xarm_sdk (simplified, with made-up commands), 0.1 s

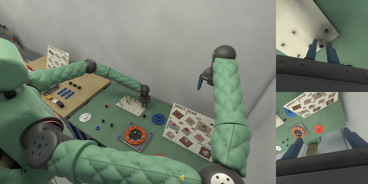R 781 -486 609, 0 0 -100, 0 -100 0, 110. L 867 62 33, 0 0 -100, 73 -68 0, 26. Base. Camera 122 -678 1159, 50 55 -67, 73 -69 -3
right.set_servo_cartesian([781.1, -485.6, 608.5, -179.9, 0.1, 0.0])
right.set_gripper_position(850)
left.set_servo_cartesian([866.9, 61.7, 32.8, -179.8, -0.1, 47.2])
left.set_gripper_position(200)
base.move(0.0, 0.0, 0.0)

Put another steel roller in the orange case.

right.set_servo_cartesian([780.5, -485.6, 608.9, -179.9, 0.1, 0.0])
left.set_servo_cartesian([865.9, 61.9, 33.5, -179.7, -0.2, 47.3])
left.set_gripper_position(0)
